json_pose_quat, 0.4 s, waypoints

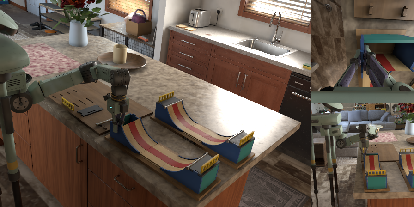R 453 -460 77, -1 -1 -100, 100 4 -1, 5. Base. Camera -341 -1360 837, 67 58 -46, 69 -71 10
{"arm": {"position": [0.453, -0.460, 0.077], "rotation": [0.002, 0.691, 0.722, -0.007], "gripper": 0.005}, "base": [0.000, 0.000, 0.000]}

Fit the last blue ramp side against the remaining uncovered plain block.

{"arm": {"position": [0.453, -0.460, 0.060], "rotation": [-0.004, 0.691, 0.723, 0.002], "gripper": 0.000}}
